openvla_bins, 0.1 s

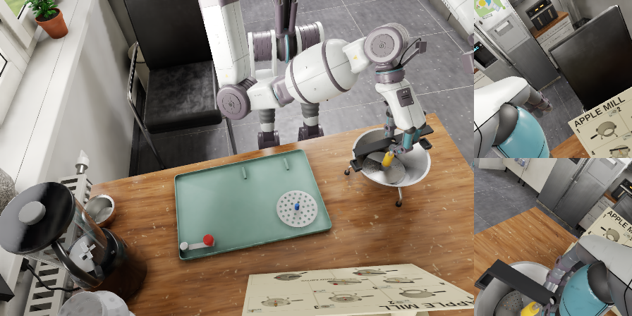R 411 -48 837, 10 57 81, 26 77 -58, 17, tips 22 37 153, 35 74 154, 10 75 154. L 401 68 475, 12 58 81, -8 -80 59, 119, tips 22 14 152, 30 -130 154, 6 -130 154. Camera 1645, -12 -58 -81

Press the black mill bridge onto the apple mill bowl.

131 129 130 128 128 128 6 128 128 128 128 128 128 128 128 128 128 128 128 128 128 128 255 128 128 128 128 128 128 128 128 128
